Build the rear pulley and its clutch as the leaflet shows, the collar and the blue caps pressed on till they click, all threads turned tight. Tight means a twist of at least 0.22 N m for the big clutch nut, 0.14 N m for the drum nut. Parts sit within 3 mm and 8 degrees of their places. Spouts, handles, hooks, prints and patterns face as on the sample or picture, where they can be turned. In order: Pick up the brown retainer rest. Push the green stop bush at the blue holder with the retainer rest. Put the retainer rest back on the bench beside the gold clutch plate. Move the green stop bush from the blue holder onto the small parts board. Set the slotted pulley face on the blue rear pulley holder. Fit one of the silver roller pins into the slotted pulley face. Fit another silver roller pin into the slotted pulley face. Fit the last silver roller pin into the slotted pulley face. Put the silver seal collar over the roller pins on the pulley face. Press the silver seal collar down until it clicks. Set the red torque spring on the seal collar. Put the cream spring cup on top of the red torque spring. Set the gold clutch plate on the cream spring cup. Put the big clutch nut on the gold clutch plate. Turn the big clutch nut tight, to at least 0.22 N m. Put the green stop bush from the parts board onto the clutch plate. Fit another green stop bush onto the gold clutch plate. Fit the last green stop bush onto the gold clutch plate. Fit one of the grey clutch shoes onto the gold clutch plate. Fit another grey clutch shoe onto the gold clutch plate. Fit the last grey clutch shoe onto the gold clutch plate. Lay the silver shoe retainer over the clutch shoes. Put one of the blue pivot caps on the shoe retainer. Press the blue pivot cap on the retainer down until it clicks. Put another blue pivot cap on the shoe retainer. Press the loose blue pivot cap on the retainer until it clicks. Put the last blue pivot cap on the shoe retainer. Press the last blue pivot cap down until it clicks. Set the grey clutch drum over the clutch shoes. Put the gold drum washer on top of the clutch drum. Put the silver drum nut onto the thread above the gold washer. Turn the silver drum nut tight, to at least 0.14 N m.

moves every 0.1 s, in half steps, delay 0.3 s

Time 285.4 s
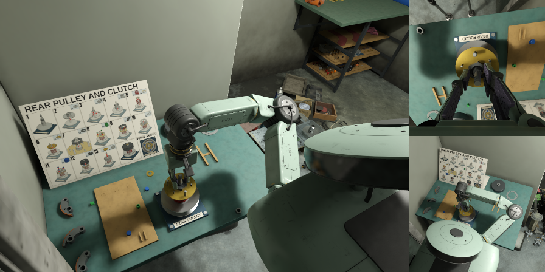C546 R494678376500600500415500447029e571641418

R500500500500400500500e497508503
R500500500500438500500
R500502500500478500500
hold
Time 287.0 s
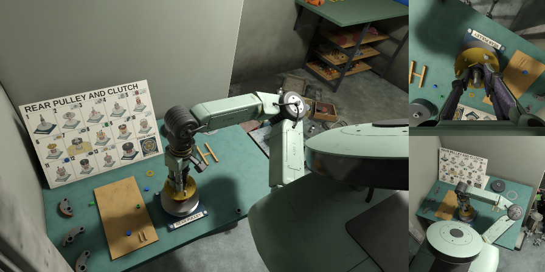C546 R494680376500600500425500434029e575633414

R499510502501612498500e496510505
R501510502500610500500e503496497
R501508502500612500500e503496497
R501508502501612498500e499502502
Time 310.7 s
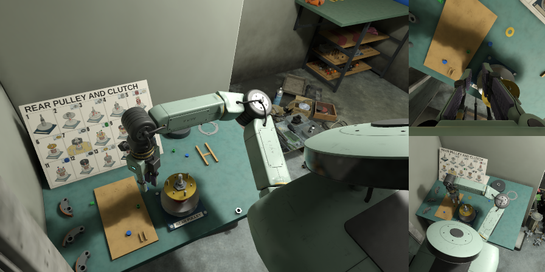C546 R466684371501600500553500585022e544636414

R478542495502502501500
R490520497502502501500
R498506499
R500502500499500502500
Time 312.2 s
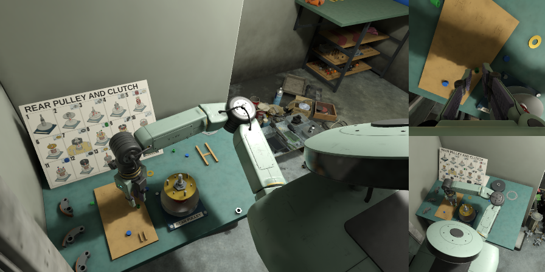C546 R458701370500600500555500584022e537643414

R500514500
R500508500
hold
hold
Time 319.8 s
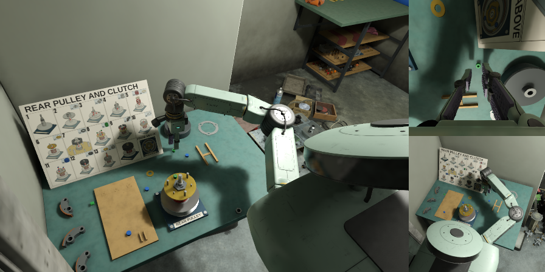C546 R485701436500600499463501593022e573652421

hold
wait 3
R500506500
R499512502
R501522502
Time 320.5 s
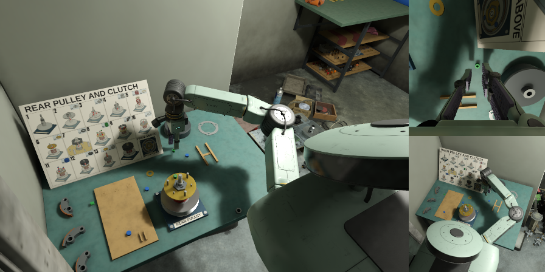C546 R485701436500600500463500593022e573652421

R502530501499500502500
R502530501
R499524502
R500516500
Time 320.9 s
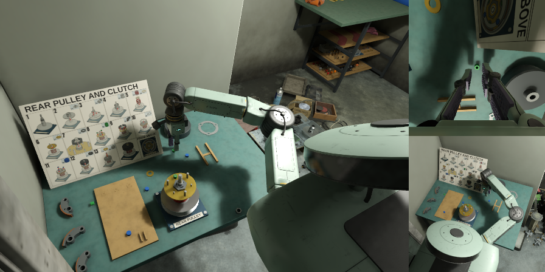C546 R485705436500600500463500593022e574654421

R500506500
hold
R500500500500500500478
hold
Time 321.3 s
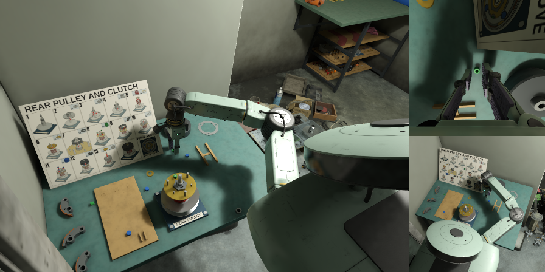C546 R485709437500600500463500593022e574656421

hold
hold
hold
hold
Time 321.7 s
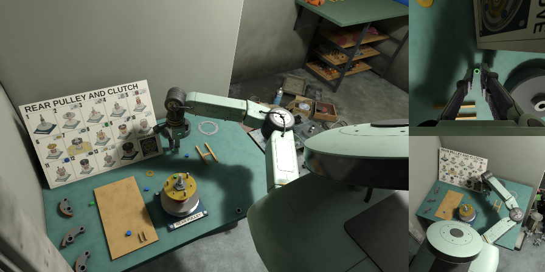C546 R485709437500600500463500593012e574656421

hold
hold
R501492496
R503480490500502500500
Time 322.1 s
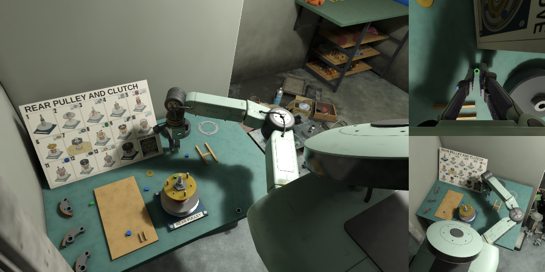C546 R485709437500600500463500593011e574656421

R508464475500510500500
R513452456500518500500
R521444437500524500500
R525442426498528499500
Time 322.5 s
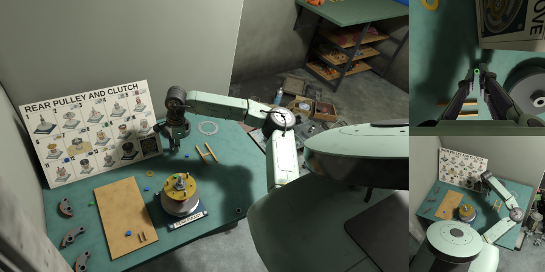C546 R486705434499600500466500594010e575654421

R526442422498530499500
R525442420499530498500
R525440418499532498500
R525440418498532499500
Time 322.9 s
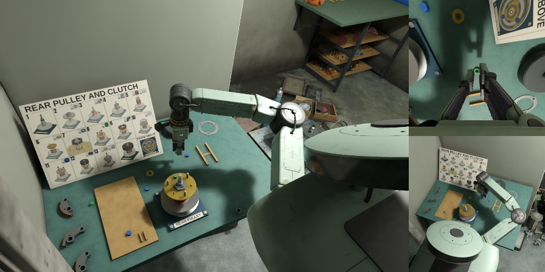C546 R491692419499600501485499599010e581645418

R527442418498532499500
R527446418498532499500
R526460414498532499500e512464481
R528474410496534499500e504490495
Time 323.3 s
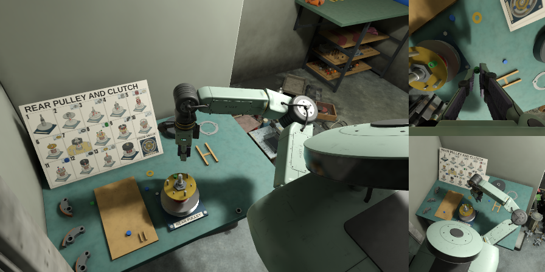C546 R497679400499600501510499600010e585634413

R525498418496532499500e502498499
R521516431498526499500e506494495
R515522452498518499500e502502501
R508520475498510499500e498512508
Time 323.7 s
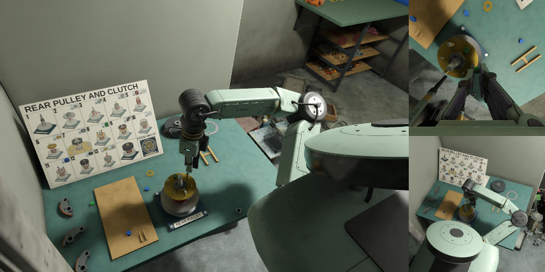C546 R503674382500600501533499594010e587629410

R500514492e497514510
hold
R500500500
hold
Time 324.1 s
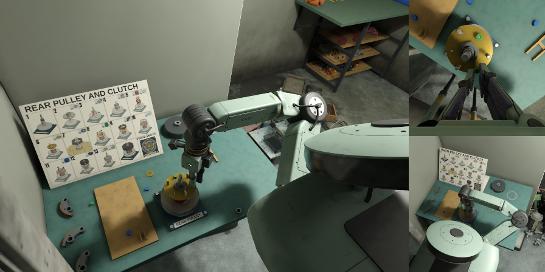C546 R505678375500600500542500591010e587631411

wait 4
R500502500
R499506498
R499510498
R500512500
R500512500
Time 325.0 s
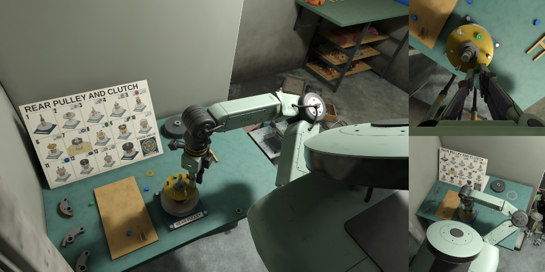C546 R505678375500600500542500591010e587631411

R500512500
R501516498
R501516498
R500512500
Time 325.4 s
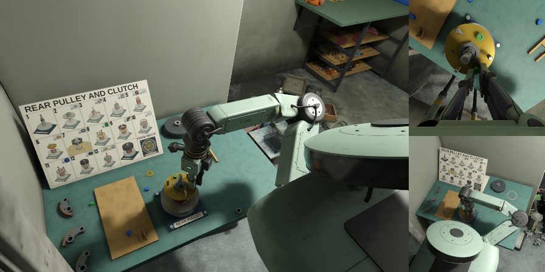C546 R505680375500600500542500591010e587632411

hold
hold
R500500500
hold
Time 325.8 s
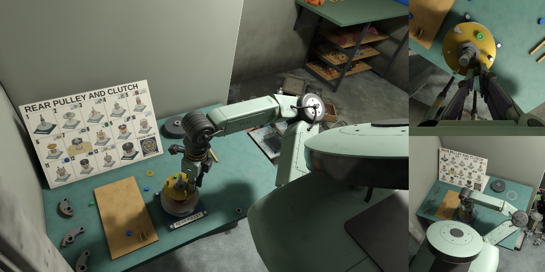C546 R505682375500600500542500591010e587632412

hold
hold
R500500500500500500510
R500500500500500500507
hold
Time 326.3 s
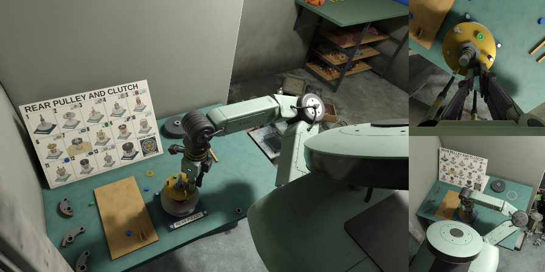C546 R505682375500600500541500591010e587632412

hold
hold
hold
hold
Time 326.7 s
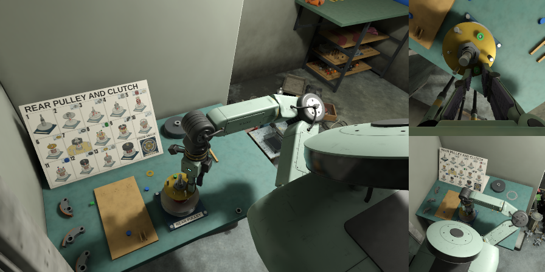C546 R505682375500600500541500591021e587632412

hold
hold
R500492500
R501478498
R501454498
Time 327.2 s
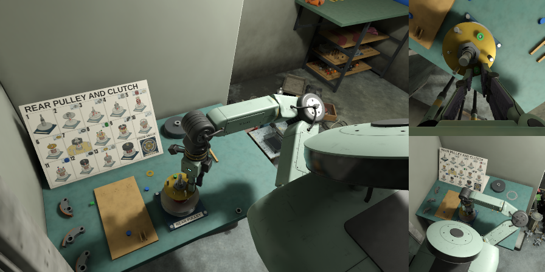C546 R505682375500600500541500591018e587632412

R498434499
R487430500500496500500
R473440498500488500500
R447462496500478500500
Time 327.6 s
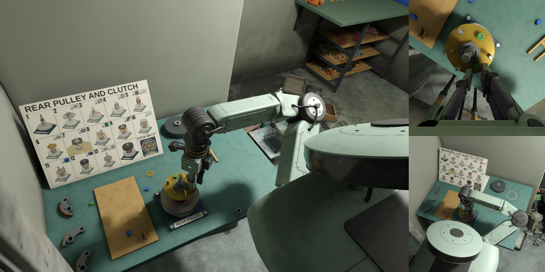C546 R505675375500600500542500591018e587629410

R424486496500468500500
R409508495500462500500
R403522495500460500500
R403534495500460500500
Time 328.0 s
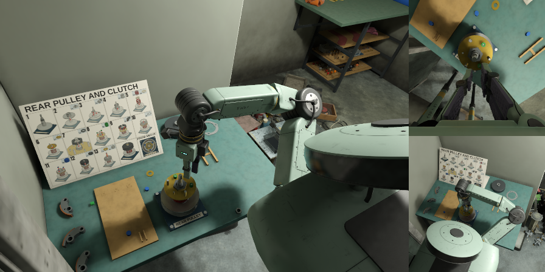C546 R496664374500600500530500595018e574625410

R408544495501462502500
R409550495501462502500
R409552495499460502500
R408552495499460502500
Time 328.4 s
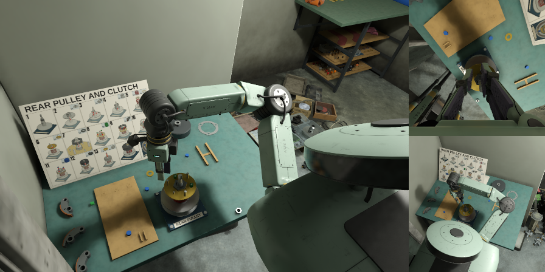C546 R475669373501600500501500600018e552628412

R408554495501462502500
R411552496501462502500
R409552495501462502500
R408552495501462502500
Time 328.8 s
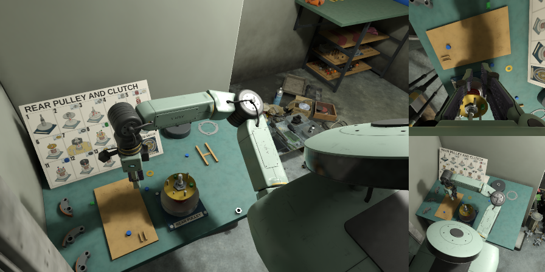C546 R455680372501600499471501596018e533636410

R408552495501462502500
R416550495499464502500
R424546496499466502500
R440536496501474502500
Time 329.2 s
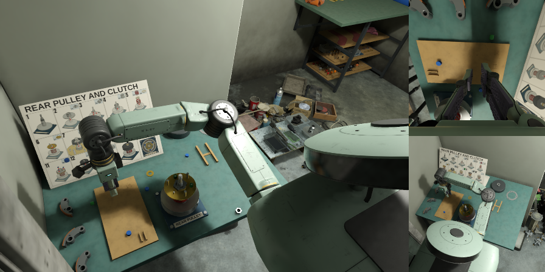C546 R435691371501600500445501584018e516644404

R461522498501484502500
R481510500
R496504501
hold
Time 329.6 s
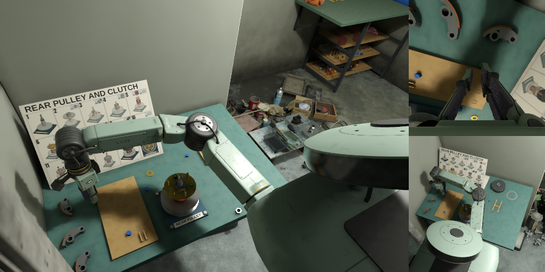C546 R421699370501600500428501570018e505649398

hold
hold
hold
hold
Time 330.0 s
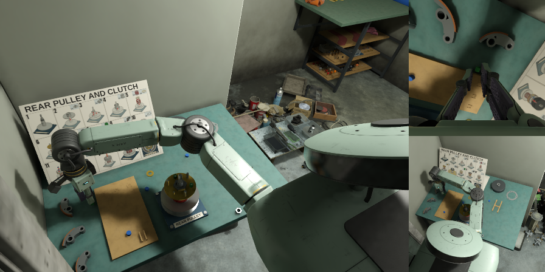C546 R419700370500600500427500568018e505649398

R500494500500502500500
R499488498500508500533
R497490495500518500500
R495494494500530500500
R496500493500538500500
R496504493500542500500
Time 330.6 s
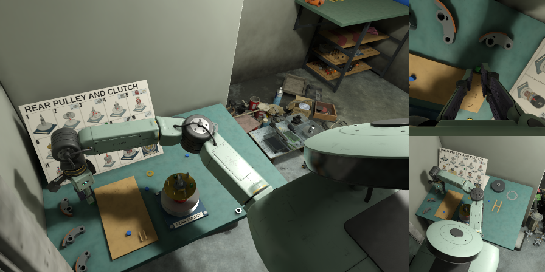C546 R419699370500600500430500572021e505648397

R494506492500542500500
R496508493500538500500
R497506495500528500500
R497504497500518500500
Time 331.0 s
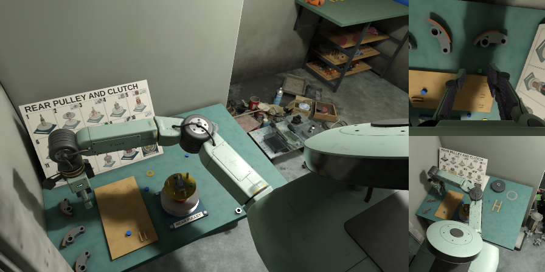C546 R418699368500600500454500589051e504648396

R499502498500510500500
hold
hold
hold
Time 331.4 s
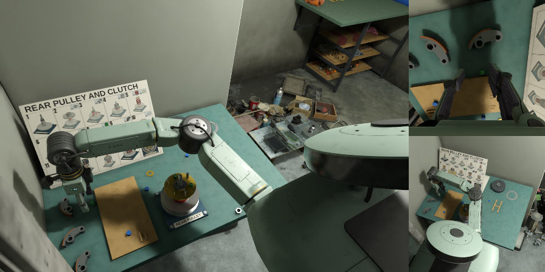C546 R417700367500600500472500596051e503648395

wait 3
R500506500
R498516501
R498528501
R500534500
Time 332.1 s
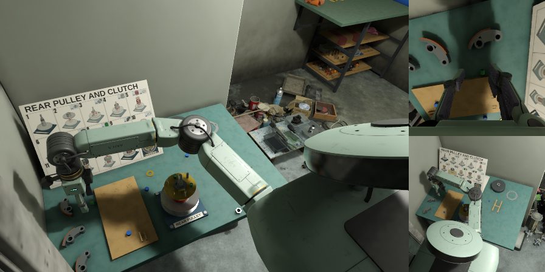C546 R418701367500600500472500596051e503648395

R502532501
R501524498
R499512496500504500500
R500504494500510500500
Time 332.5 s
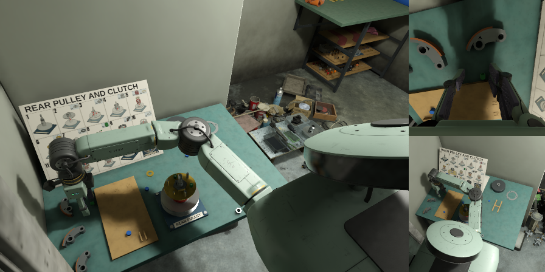C546 R417707367500600500472500596051e503651396

R499500489500522500500
R498500487500532500500
R498500487500536500500
R498500487500540500500e497504497
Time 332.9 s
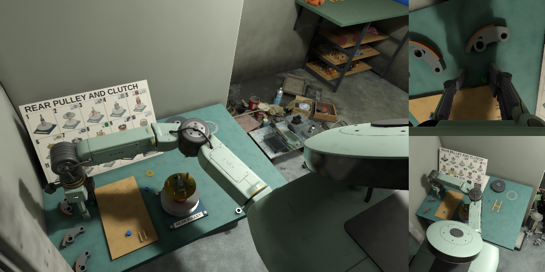C546 R417709366500600500481500598051e502651396

R495500488500538500500
R495498488500536500500
R498494493500528500500
R499488498500516500500
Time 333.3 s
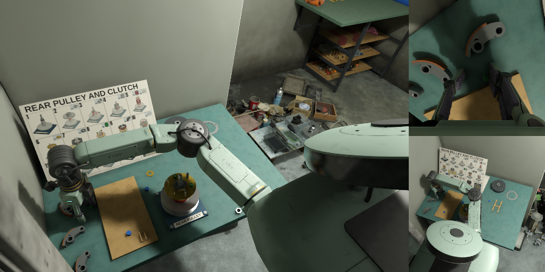C546 R417709363500600500510500600051e501652395

R500476500500508500500
R500464500500502500500
R502466501
R500476500
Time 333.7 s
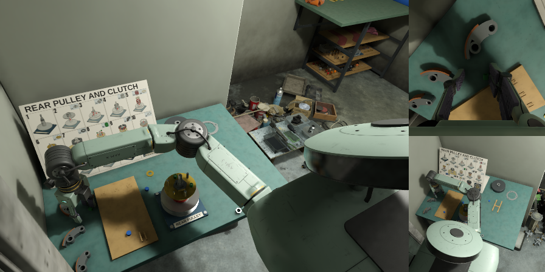C546 R416706362500600500524500597051e501649394

R499488502
hold
R500500500
hold
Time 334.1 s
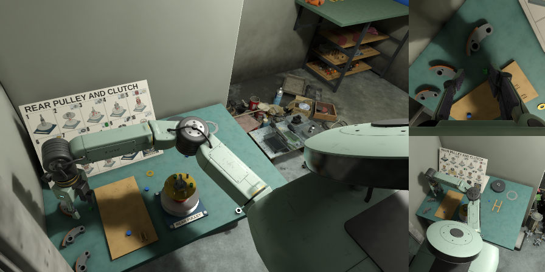C546 R416700362500600500524500597051e501647393

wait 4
R500494500500494500500
R502490501500486500471
R501488502500470500500
R503492503500450500500
R505498504500434500500
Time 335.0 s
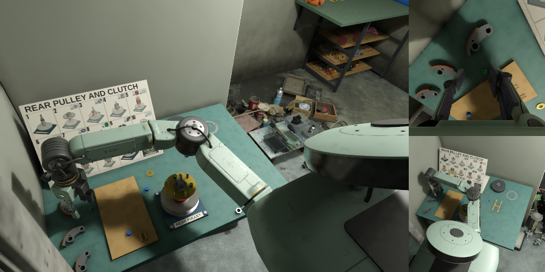C546 R416700362500600500521500598051e501647393

R507504504500424500500
R506506506500418500500
R505506506500416500500
R505506504500416500500
